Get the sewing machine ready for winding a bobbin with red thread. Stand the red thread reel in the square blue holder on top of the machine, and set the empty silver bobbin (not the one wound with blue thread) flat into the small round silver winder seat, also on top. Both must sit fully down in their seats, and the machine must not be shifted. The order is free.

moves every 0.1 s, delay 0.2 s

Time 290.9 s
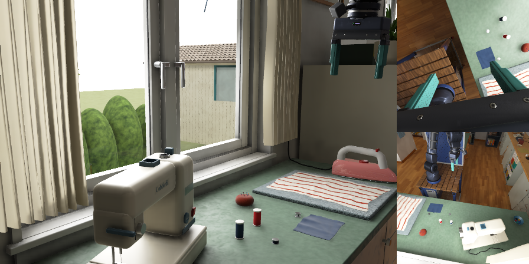C510 R595514478497600505425494566095e721442464

R485533536505474496500
R486533535505474497500
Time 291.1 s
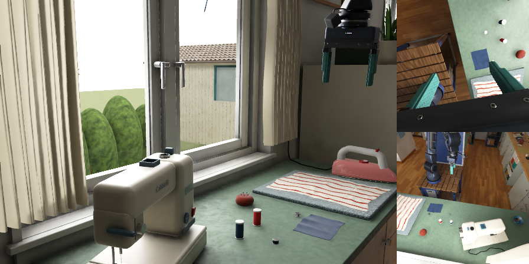C510 R594518482498600507419494558092e719441468

R486534534505474497494
R486534533505475497500
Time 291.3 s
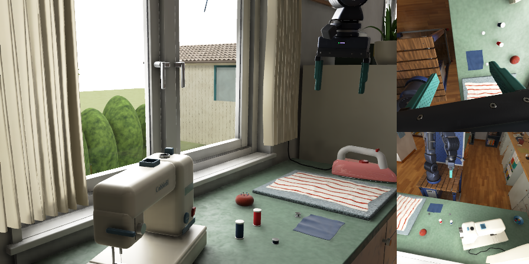C510 R591524489499600510410495544092e713438478

R486535533506475498500
R486535532506474498500
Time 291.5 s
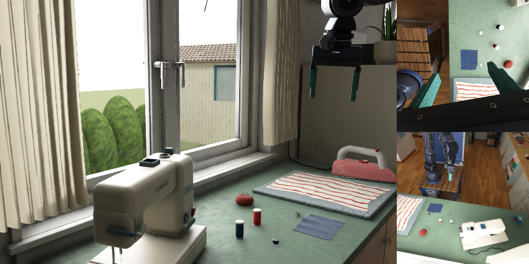C510 R588529494499599512405496531086e709437485

R487535531506474499495
R487536530506474499500
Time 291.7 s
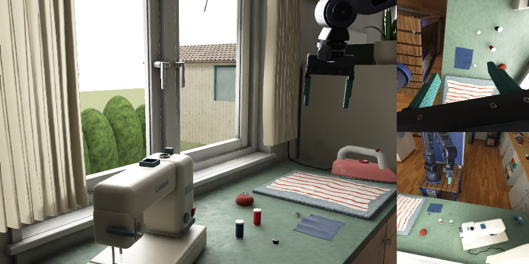C510 R586534498498599515402496518086e706437492

R487536530506474499497
R487537529506474499500
